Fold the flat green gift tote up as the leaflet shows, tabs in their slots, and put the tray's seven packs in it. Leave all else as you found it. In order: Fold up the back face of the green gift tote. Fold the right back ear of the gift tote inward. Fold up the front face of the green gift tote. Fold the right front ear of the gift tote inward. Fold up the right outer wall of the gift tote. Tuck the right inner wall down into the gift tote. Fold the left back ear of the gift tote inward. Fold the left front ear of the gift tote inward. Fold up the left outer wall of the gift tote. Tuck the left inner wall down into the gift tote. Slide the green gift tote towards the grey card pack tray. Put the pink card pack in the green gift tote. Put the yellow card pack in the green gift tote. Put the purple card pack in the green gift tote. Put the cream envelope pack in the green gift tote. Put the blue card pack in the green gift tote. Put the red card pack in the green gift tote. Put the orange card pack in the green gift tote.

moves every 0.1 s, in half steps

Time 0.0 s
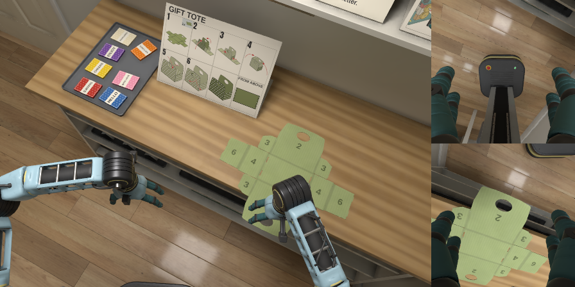C565 R545742306500600500400500506112t519434631i519566631m481566631r481434631e567707235 L448740318500600500600500494112t519566631i519434631m481434631r481566631e373696303

R498498499 L497500497
Rt500498499i500503499m500503499r500497499
Rt500490495i500511495m500511495r500489495 L498498499
Rt500480489i500520489m500520489r500480489 L498498499
Rt500475484i500525484m500525484r500475484
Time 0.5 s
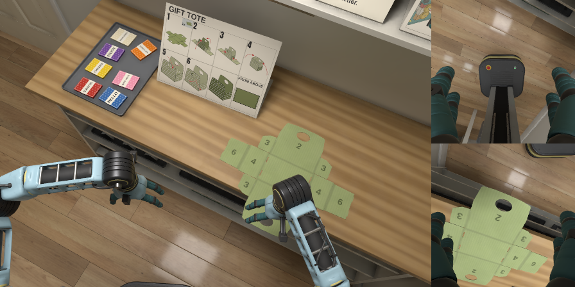C565 R545742306500600500400500506112t519421624i519578625m481578625r481422625e567707235 L448740318500600500600500494112t519566631i519434631m481434631r481566631e373696303

Rt500481486i500520485m500520485r500480485
R497498497
Rt500496496
hold
hold
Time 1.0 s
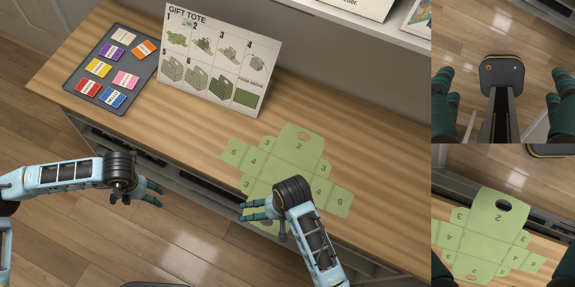C565 R545742306500600500400500506112t519406613i519594613m481594613r481406613e567707235 L448740318500600500600500494112t519566631i519434631m481434631r481566631e373696303

Lt500502499i500498499m500498499r500502499
Lt500510495i500490495m500490495r500510495
Lt500520489i500480489m500480489r500520489
Lt500524484i500475484m500475484r500525484
Lt500519486i500479485m500479485r500521485
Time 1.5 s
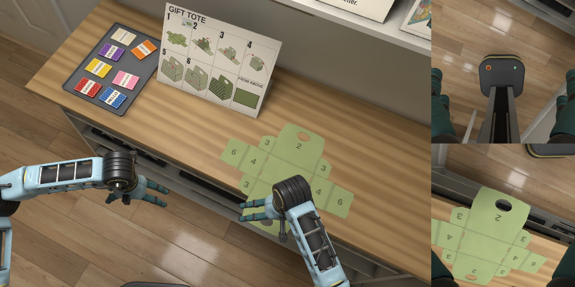C565 R545742306500600500400500506112t519406613i519594613m481594613r481406613e567707235 L448740318500600500600500494112t519584622i519418623m481418623r481582623e373696303

hold
hold
Li500498498m500498498r500502498
hold
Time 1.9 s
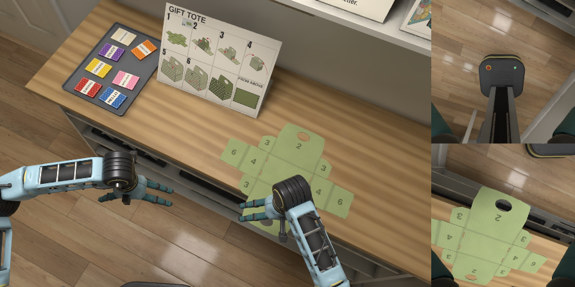C565 R545742306500600500400500506112t519406613i519594613m481594613r481406613e567707235 L448740318500600500600500494112t519593614i519406613m481406613r481594613e373696303

B503498497
B509492490
B519484480
B528476470
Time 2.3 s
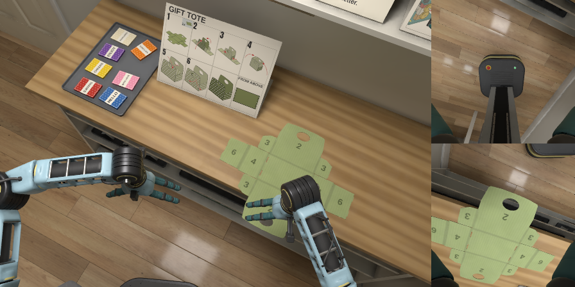C565 R552741306500600500400500509112t519406613i519594613m481594613r481406613e571706235 L455739322500600500600500490112t519593614i519406613m481406613r481594613e379696309

B536469462
B542463455
B547459450
B549456447
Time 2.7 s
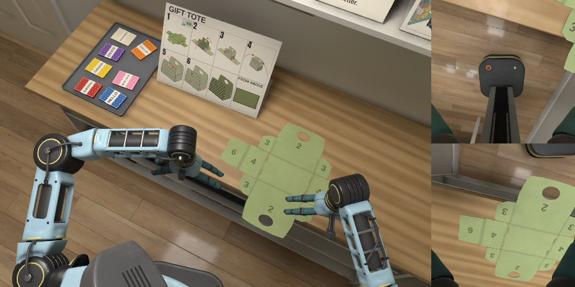C565 R582742307500600500403500523112t519406613i519594613m481594613r481406613e589706234 L488740336500600500597500477112t519593614i519406613m481406613r481594613e408696331

B549455446
B548456447
B546459450
B542463455
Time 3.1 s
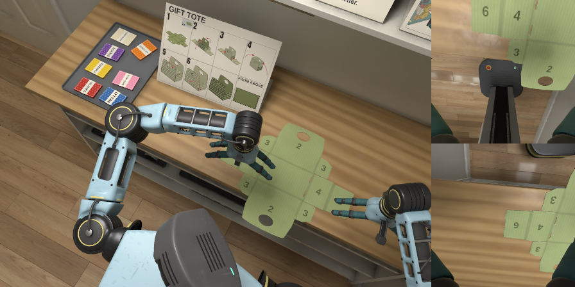C565 R614742303500600500407500537112t519406613i519594613m481594613r481406613e610707229 L525740346499600500593501463112t519593614i519406613m481406613r481594613e446696353

B535469462
B527477471
B518485480
B509493490
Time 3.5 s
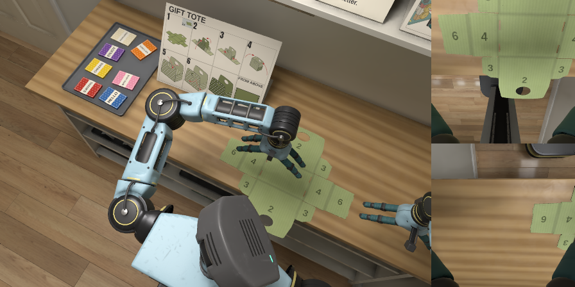C565 R630742299500600500410500544112t519406613i519594613m481594613r481406613e621707225 L545740348499600500590501456112t519593614i519406613m481406613r481594613e469696363

hold
hold
hold
hold
